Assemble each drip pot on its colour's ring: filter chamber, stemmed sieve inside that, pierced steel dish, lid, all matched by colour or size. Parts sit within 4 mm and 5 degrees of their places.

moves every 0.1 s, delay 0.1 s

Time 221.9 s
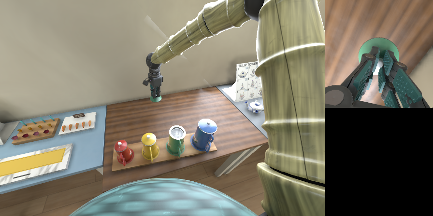C545 R490625405499600501454499589011e565496338

R516478458499496500500
R518486455499496500500
R519493453499496500500
R519498453499495499500
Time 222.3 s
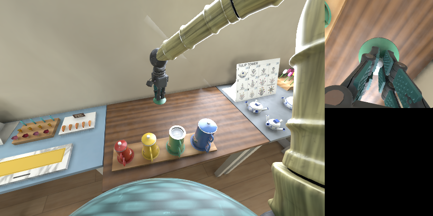C545 R497617386499600501448498586011e575485327

R518500453499495499500
R518500453499495500500e520487480
R519500453499495500500
R519500453499496500500
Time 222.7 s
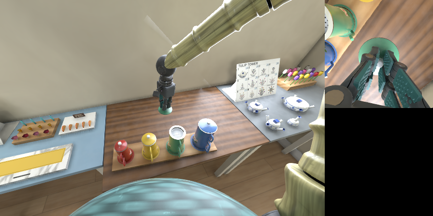C545 R505617365500600501442499581011e583478317

R518500453499496499500
R517500455499496499500
R516500459499496500500
R513501467499496500500e514495485
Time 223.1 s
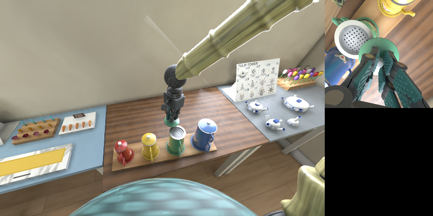C545 R513617345500600501437499577011e588472306

R510502475
R505502486499499500500
R501502494
R500501498
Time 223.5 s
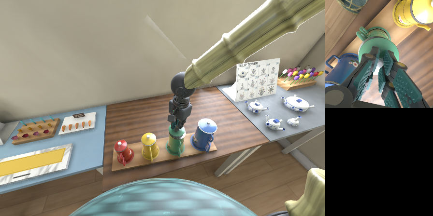C545 R516617336499600500434499575011e591471303

hold
hold
R502502501
R504504503
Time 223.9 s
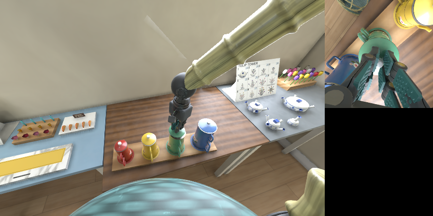C545 R517618336500600500434500575011e591471304

R503508503
R501511501
R500509500
R499505500
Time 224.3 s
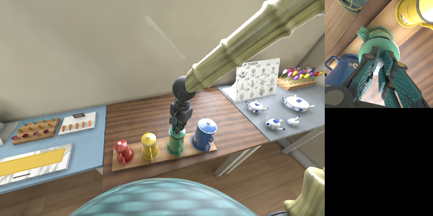C545 R518622336500600500434500575011e589472306

R500502499
hold
R500500500
hold
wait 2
